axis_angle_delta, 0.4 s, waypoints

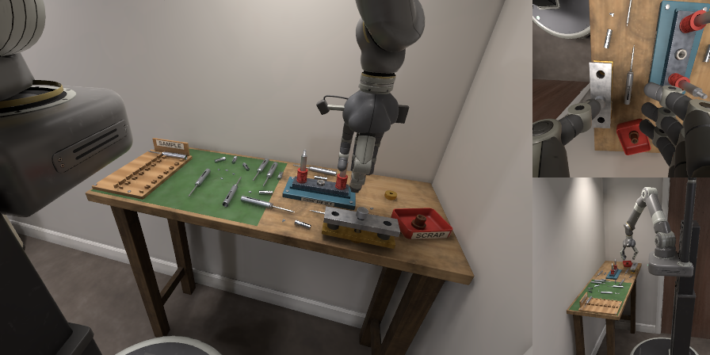R 347 -463 973, 0 0 -100, 100 -10 0, 58, tips 0 -42 175, 30 39 178, 0 40 178, -30 40 178. Base. Camera -189 -354 1254, 85 14 -51, 18 -98 2

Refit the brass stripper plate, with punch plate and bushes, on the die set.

position: -4.5 -2.1 -5.7; rotation: -0.50 0.76 -0.41 0.2; gripper: 5.8; thumb: 0.0 0.0 0.0; index: 0.0 0.0 0.0; middle: 0.0 0.0 0.0; ring: 0.0 0.0 0.0
base: 0.0 0.0 0.0
